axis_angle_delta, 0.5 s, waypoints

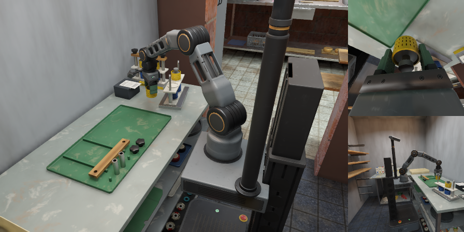R 494 -255 957, 0 0 -100, 72 -69 0, 57. Base. Camera -45 834 1575, 30 -78 -55, -94 -34 -2

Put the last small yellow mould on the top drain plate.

position: -3.1 -8.1 10.8; rotation: -0.23 0.94 -0.24 0.1; gripper: 5.5
base: 0.0 0.0 0.0
